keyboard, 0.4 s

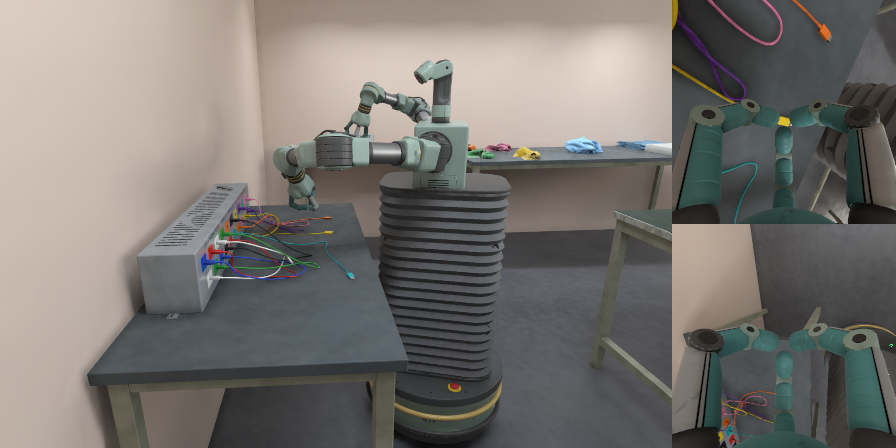R 77 219 1996, -31 93 21, 77 38 -52, 13, tips 0 -14 132, 12 7 132, -13 8 133. L -100 388 1444, 23 82 52, 33 -57 75, 13, tips 0 15 133, 13 -7 132, -12 -7 133. Base. Camera 487, 0 30 95, 100 2 0

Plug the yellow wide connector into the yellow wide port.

R> x1 L> d25 f13 s10 e16
